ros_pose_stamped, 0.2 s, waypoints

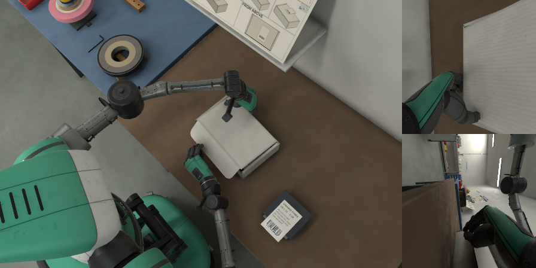R 433 44 45, 66 55 -52, -35 83 43, 0, tips 15 41 123, 21 51 125, 4 49 125, -13 52 122, -27 53 109. L 647 61 88, -9 48 -88, -55 71 44, 71, tips 14 -7 125, 18 -98 124, 4 -89 125, -13 -85 122, -28 -87 109. Base. Camera 274 -328 1183, 17 34 -92, 74 -67 -11
right_pose: {position: {x: 0.4328, y: 0.0435, z: 0.0451}, orientation: {x: -0.071, y: 0.869, z: 0.282, w: 0.400}}
right_gripper: {position: 0.0000}
right_thumb: {thumb_x: 0.0147, thumb_y: 0.0412, thumb_z: 0.1232}
right_index: {index_x: 0.0212, index_y: 0.0512, index_z: 0.1253}
right_middle: {middle_x: 0.0043, middle_y: 0.0493, middle_z: 0.1246}
right_ring: {ring_x: -0.0130, ring_y: 0.0523, ring_z: 0.1217}
right_little: {little_x: -0.0275, little_y: 0.0530, little_z: 0.1090}
left_pose: {position: {x: 0.6467, y: 0.0608, z: 0.0876}, orientation: {x: -0.291, y: 0.924, z: 0.247, w: 0.031}}
left_gripper: {position: 0.0715}
left_thumb: {thumb_x: 0.0144, thumb_y: -0.0066, thumb_z: 0.1246}
left_index: {index_x: 0.0184, index_y: -0.0975, index_z: 0.1243}
left_middle: {middle_x: 0.0041, middle_y: -0.0886, middle_z: 0.1253}
left_ring: {ring_x: -0.0126, ring_y: -0.0846, ring_z: 0.1218}
left_little: {little_x: -0.0277, little_y: -0.0866, little_z: 0.1094}
base: {forward: 0.0000, left: 0.0000, turn_left: 0.000}

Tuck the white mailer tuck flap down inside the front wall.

right_pose: {position: {x: 0.4575, y: 0.0408, z: 0.0681}, orientation: {x: -0.078, y: 0.855, z: 0.276, w: 0.432}}
right_gripper: {position: 0.0009}
right_thumb: {thumb_x: 0.0149, thumb_y: 0.0428, thumb_z: 0.1230}
right_index: {index_x: 0.0216, index_y: 0.0489, index_z: 0.1248}
right_middle: {middle_x: 0.0041, middle_y: 0.0490, middle_z: 0.1246}
right_ring: {ring_x: -0.0129, ring_y: 0.0517, ring_z: 0.1217}
right_little: {little_x: -0.0274, little_y: 0.0528, little_z: 0.1090}
left_pose: {position: {x: 0.6444, y: 0.0604, z: 0.0939}, orientation: {x: -0.292, y: 0.925, z: 0.240, w: 0.026}}
left_gripper: {position: 0.0568}
left_thumb: {thumb_x: 0.0149, thumb_y: -0.0082, thumb_z: 0.1244}
left_index: {index_x: 0.0204, index_y: -0.0878, index_z: 0.1253}
left_middle: {middle_x: 0.0042, middle_y: -0.0883, middle_z: 0.1252}
left_ring: {ring_x: -0.0127, ring_y: -0.0844, ring_z: 0.1218}
left_little: {little_x: -0.0278, little_y: -0.0864, little_z: 0.1095}
base: {forward: 0.0001, left: 0.0001, turn_left: 0.001}
